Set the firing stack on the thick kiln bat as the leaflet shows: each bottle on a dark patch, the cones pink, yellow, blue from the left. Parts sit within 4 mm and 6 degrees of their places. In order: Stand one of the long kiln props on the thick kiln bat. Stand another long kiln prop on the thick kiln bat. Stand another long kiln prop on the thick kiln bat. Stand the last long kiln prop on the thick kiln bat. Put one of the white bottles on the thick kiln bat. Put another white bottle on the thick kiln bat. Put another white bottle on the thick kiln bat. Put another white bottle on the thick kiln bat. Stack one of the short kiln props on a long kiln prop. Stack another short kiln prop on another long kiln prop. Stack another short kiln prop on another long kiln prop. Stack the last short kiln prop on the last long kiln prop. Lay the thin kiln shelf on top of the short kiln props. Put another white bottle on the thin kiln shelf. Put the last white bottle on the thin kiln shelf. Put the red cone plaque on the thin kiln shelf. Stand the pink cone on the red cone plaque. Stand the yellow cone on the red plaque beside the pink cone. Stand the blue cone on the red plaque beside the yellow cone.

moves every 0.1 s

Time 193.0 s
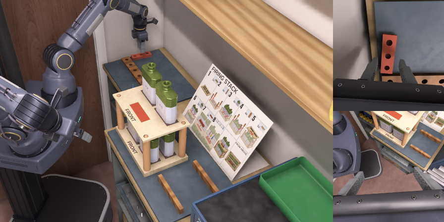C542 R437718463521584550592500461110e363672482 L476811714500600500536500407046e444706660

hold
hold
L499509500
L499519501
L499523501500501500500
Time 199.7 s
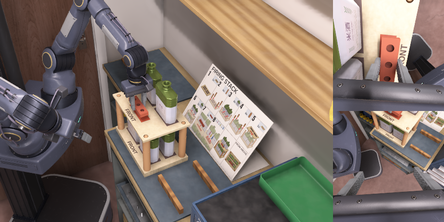C542 R437718463521584550592500461110e363672482 L481763543500600500411500454034e435678601

hold
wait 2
L499499502
L500499503
hold
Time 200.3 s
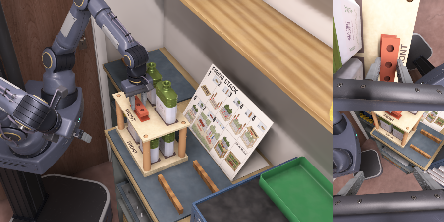C542 R437718463521584550592500461110e363672482 L482763544500600500411500454034e435678601

hold
hold
L500509503
L502518504500501500500
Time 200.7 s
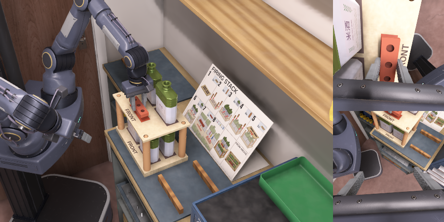C542 R437718463521584550592500461110e363672482 L482766544500600500411500454034e435678601

L502517503
L500509501
L499504501
L499501501500500499510
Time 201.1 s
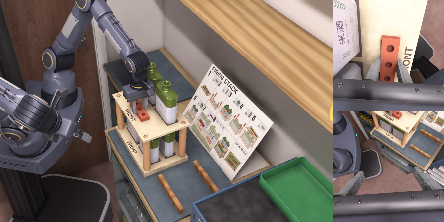C542 R437718463521584550592500461110e363672482 L482770545500600500411500455034e437679600

L499500502500500500509
L499501501
L499501501500500500500
hold
